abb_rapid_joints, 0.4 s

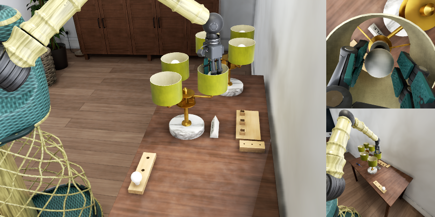R joints 127 -10 -27 81 33 -55 156, 868 -345 317, 0 -1 -100, 10 99 -1, 52. Torso joints 689. Base. Camera 143 -1369 937, 35 77 -53, 89 -46 -7
MoveAbsJ [126.6,-9.7,-27.1,81.2,33.1,-54.8,155.5], vmax, fine, tool0;
g_MoveTo 51.8;
Set_torso [688.9];
Set_base [0.0,0.0,0.0];

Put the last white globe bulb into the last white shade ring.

MoveAbsJ [127.3,-9.9,-27.4,81.1,33.0,-55.7,156.1], vmax, fine, tool0;
g_MoveTo 50.7;
Set_base [-0.1,0.0,0.0];
